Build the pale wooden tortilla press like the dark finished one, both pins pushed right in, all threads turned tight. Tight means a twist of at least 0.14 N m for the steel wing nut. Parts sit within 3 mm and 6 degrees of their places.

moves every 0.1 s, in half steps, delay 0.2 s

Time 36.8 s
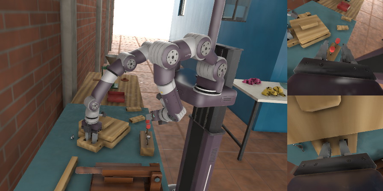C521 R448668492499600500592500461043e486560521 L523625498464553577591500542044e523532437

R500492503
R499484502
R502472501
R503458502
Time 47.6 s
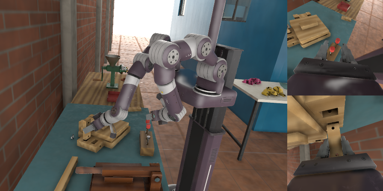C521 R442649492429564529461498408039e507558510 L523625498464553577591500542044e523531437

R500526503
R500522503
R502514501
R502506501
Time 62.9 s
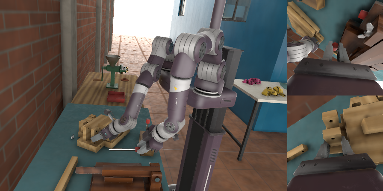C521 R454656487428564528538502593055e517568512 L510638442452581534506542409020e542523427

hold
R503498502
R504498501
R510494497498500499500
R519482494
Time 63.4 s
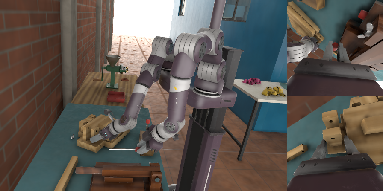C521 R454656487428564528538502593056e517568512 L510638442452581534506542409020e542523427

R529470492500498500500
R537460490504494501500
R538456493509488502500 L499498504
R527458500518474503500 L496502512496504502500
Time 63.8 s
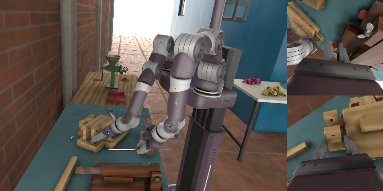C521 R459652485428564527536502593056e521562511 L510638442452581534506542409020e542523427

R516462509528458503500 L489510522489508504500
R502468514536442502500 L480522537482516507500
R491472516540432503500 L470534553477524508500
R485472514540428503500 L466548562471528508500
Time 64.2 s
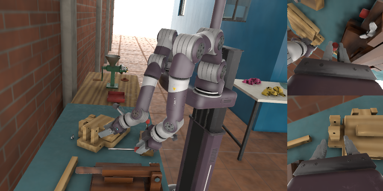C521 R464643485421559517512487598056e525552514 L508640446452582532501537407020e538525432

R483472510540426503500e486456539 L464560565469530512500
R478470503539426502500e473450532 L465568564470530513500
R474466498536428502500 L468570559472526511500
R470466493534428505500 L472568551476522509500
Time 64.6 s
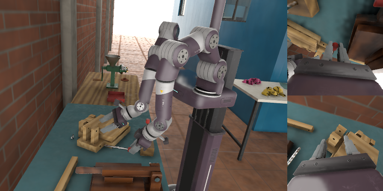C521 R460637487418556489460457581056e522542522 L499652459453584526478517404020e528537447

R467466490532430507500 L479558542481518508500
R467466488531434506500 L487540528486512505500
R465466484530438503500 L494522515493508502500
R466468482530450493500 L500510507497504500500
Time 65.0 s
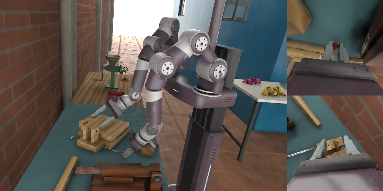C521 R453630486429559463430438536056e515534533 L493666470451585520463500407020e524549459

R470472483530466483500
R477480490527482480500
R485486496522494477500
R490488497521498476500
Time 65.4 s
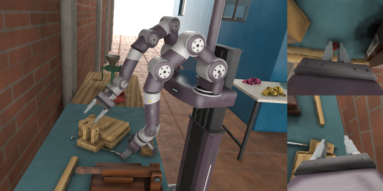C521 R445624483447573457420440496056e509527535 L493669471451585519460498408020e524550460

R492492504522498474500
R491498516524494471500
R490506530525486474500
R490512543519478482500
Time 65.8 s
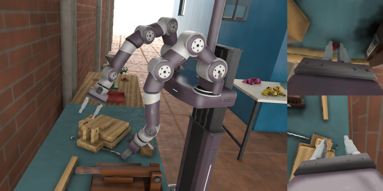C521 R442622483464588470410458484056e502525533 L493669471451585519460498408020e524550460

R492518547510470490500
R493524550504464495500
R491530548500462500500
R490536543500460503500
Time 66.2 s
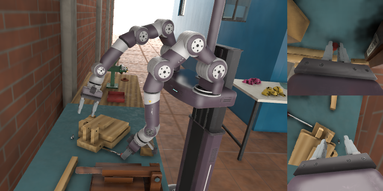C521 R440626492480595476411472463056e496528536 L493669471451585519460498408020e524550460

R487538538498460506500
R484542531497460508500
R479544522498460513500
R478548513495460516500
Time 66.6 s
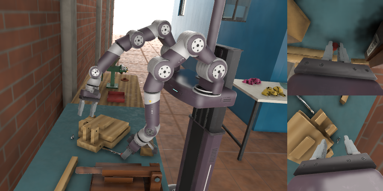C521 R437634501486594470427470438056e492536542 L493669471451585519460498408020e524550460

R476548505494462518500
R475546496496464519500
R480536493497472518500
R488524493498482513500
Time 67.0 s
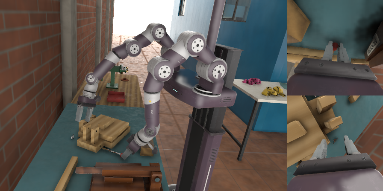C521 R431645503485592463453461421056e489550545 L493669471451585519460498408020e524550460

R494512495
R500502497
R501496498499500502500
hold
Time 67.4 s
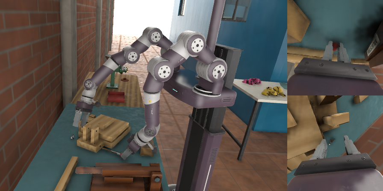C521 R428650502483590460465457417056e489555545 L493669471451585519460498408020e524550460

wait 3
R503498500
L501498498
R503498500
hold
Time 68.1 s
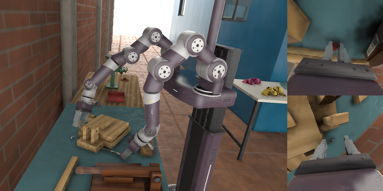C521 R428650501483590460465456417056e489555545 L493669471451585519460498408020e524550460

hold
R503498500500500500460
R503498500500500500460
R502498501500500500460
R502498501500500500473
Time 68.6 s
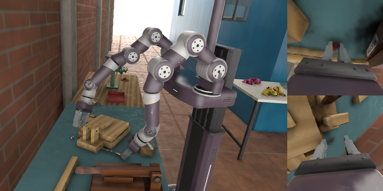C521 R428650501483590460465456417042e489555545 L493669471451585519460498408020e524550460

hold
hold
hold
hold
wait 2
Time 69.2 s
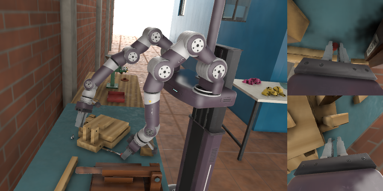C521 R428650501483590460465456417002e489555545 L493669471451585519460498408020e524550460

hold
R501502498
R500512497
R499528492e487518490
R498542489
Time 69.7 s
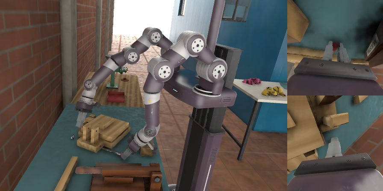C521 R428651501483590460465456417000e488556545 L493669471451585519460498408020e524550460

R498548486 L500496503500500503500
R496548485 L498492503502500504500
R501538488 L495492506
R507524490 L492494507502498501500
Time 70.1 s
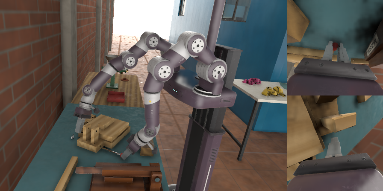C521 R427661498483590460465456417000e486566542 L492668471450585519460498408020e524550460

R508512493e496504492 L490496507
R508502496 L485496506
L488498506
L492498504
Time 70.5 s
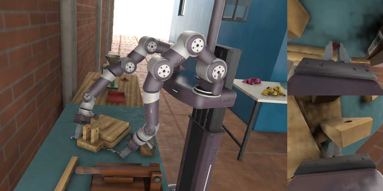C521 R428666496483590460465456417000e485568541 L490667473450584520461499408020e523550462

hold
L496498502
hold
hold
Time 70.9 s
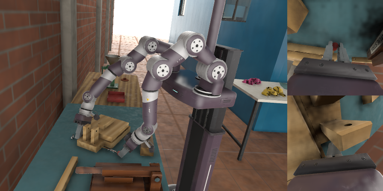C521 R428666496483590460465456417000e485568541 L489667473450584520461499408020e522550463

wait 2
L495498504
R504498501 L488496506
L479498512
L470498513
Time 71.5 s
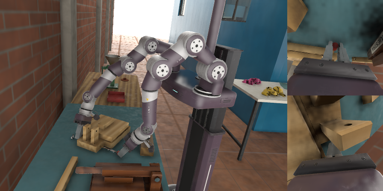C521 R429666496483590460465456417000e486568541 L487667474450584520461499408020e522550463

L466498515
L464496515
R503498500 L464498515
L464498515
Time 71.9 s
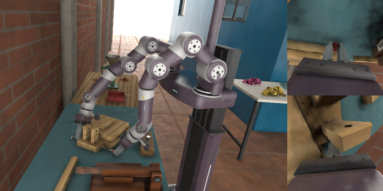C521 R429666496483590460465456417000e486568541 L481667477450584520461499408020e520550467

L464496515
L464496515
L464498515
L464498515
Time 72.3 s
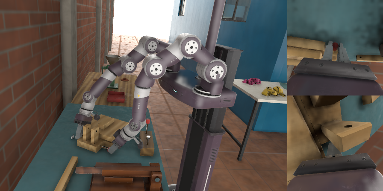C521 R429666495483590460465456417000e486567541 L474667480450584520461499408020e517551470

L465498514
L468498513500502503500
L474498511
L477498510
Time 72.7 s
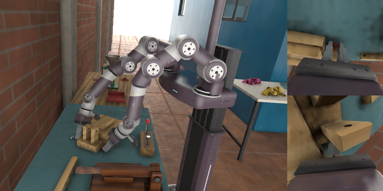C521 R429666495483590460465456417000e486567541 L467667483450584520461499408020e515552473

L485498506
L491500506
L495500504
hold
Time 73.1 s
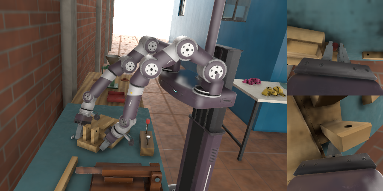C521 R429666495483590460465456417000e486567541 L464667484450584520461499408020e514552474

hold
R500496503500500500537 L498498503500500500510
R498494503 L500496503500500500509
R495484506 L503494502
R497470510 L508490499
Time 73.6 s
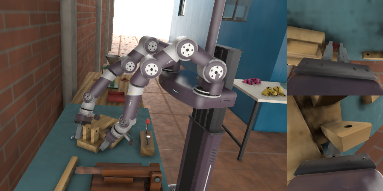C521 R429665496483590460465456417015e486567541 L463667484450584520461498408030e514552474

R502454517 L512476497
R508440523503500500500 L515464496
R516430535508502496500 L518450496
R528424549516504492500 L519438494
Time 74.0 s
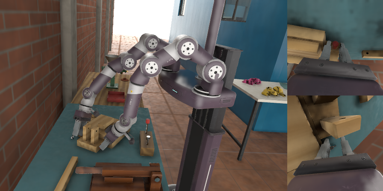C521 R428658499483590460465456417037e486557543 L465663484450584520461498408029e515547473

R542422567526506489500 L515426494
R550426580533508490500 L511418496
R545430581532510497500 L507416498
R532434574526512509500 L503420500
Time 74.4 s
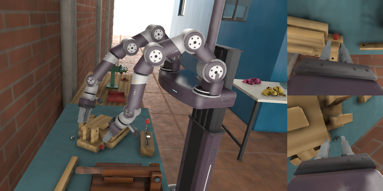C521 R435642511486595474460470413037e488534545 L468649482450584520461498408029e518532473

R509438554510510527500 L502440501
R486440532498508543500e552452524 L502464501
R472438517486508555500e563474530 L500482500e501488498
R470436510480506557500e537492518 Le501498498
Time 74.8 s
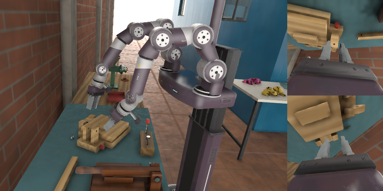C521 R439628525471595487456475414037e498519549 L469634482450584520461498408029e522520473

R483436510476504552500
R504442508470502540500
R543464492462498514500
R577484480456494489500
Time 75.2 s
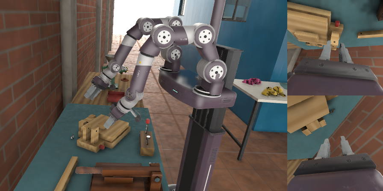C521 R434614527436573475468446422037e508514555 L469633482450584520461499408029e522520473

R606508469452490464500
R625526463451486446500
R636534465452486434500
R638532469456488429500
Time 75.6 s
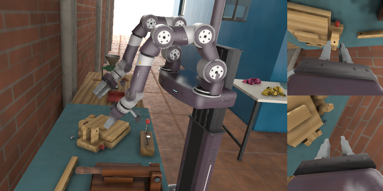C521 R449612524443567452465428440037e509510558 L469633482450584520461498408029e522519473

R641530475460488423500e446534519
R642526484465488419500
R642520494471488418500
R639518501474488418500
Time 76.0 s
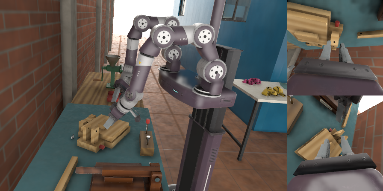C521 R482620516490564424429442460037e496516563 L469633482450584520461498408029e522519473

R622514507479488424500
R603512509484488435500
R573510510489490454500
R547506508494494471500
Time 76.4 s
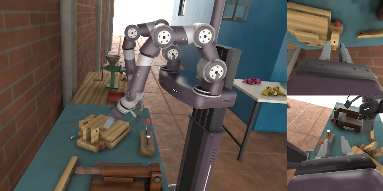C521 R510624517530544415410483460037e485533568 L469633482450584520461498408029e522519473

R522504504
R507502500500498497500
hold
R503498500500500500500
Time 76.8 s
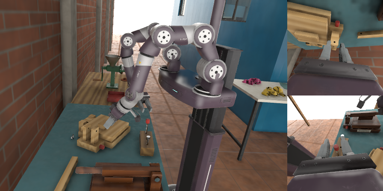C521 R519625518540533415410498457037e483539569 L469633482450584520461498408029e522519473

R503498500
hold
R503500500500500500507
R504504498 L503498500
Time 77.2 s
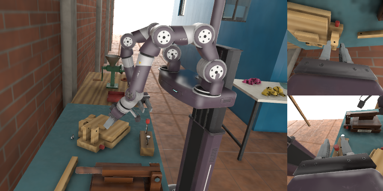C521 R519625518540533415410499457037e483539569 L469633482450584520461498408029e522519473

R504512495
R505522494502500501500
R508530493503500500500
R509534492503500500500
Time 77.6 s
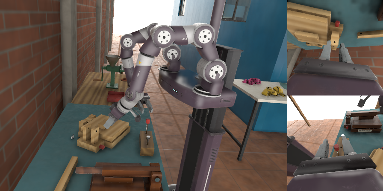C521 R519627518540533415410499457044e483542568 L469633482450584520461498408029e522519473

R510532490
R509528492
R508522493502500501500
R505514494
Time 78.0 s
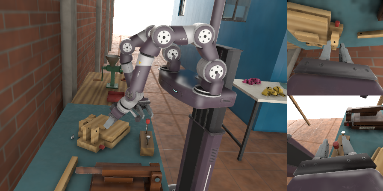C521 R521635516541534415410500457044e483549565 L469633482450584520461498408029e522519473

R502506497
hold
R503500500
hold
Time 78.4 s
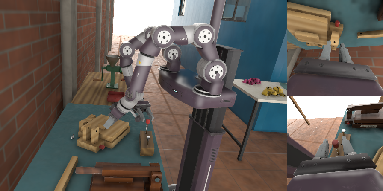C521 R521638515541535415410500457044e483551564 L469633482450584520461498408029e522519473

hold
R501498498500500500460
R503498500500500500460
R502498501500500500460
hold
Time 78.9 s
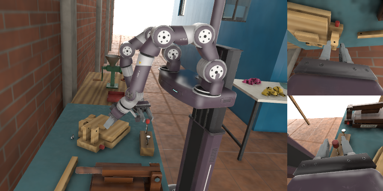C521 R521638514541535415410500457020e483551564 L469633482450584520461498408029e522519473

hold
hold
R503492500
R503484500
R503470500
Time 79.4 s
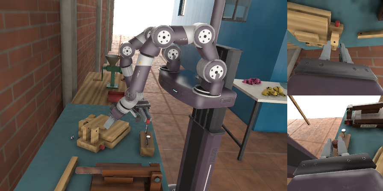C521 R521638515541534415410500457020e483550564 L469633482450584520461498408029e522519473

R503456500
R503446500
R501442498
R501444498
